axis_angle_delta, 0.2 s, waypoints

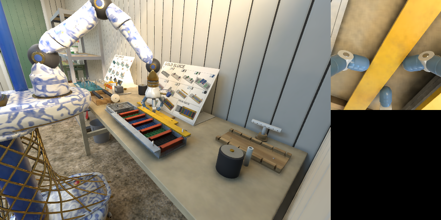R 480 -247 12, 1 0 -100, -100 1 -1, 49, tips 0 -32 133, 28 16 133, -28 16 133. Base. Camera 27 -889 348, 60 71 -38, 77 -63 4

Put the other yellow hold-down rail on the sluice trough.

position: 0.0 0.0 0.0; gripper: 3.6; thumb: 0.0 0.8 -0.1; index: -0.7 -0.4 -0.1; middle: 0.7 -0.3 -0.1
base: 0.0 0.0 0.0
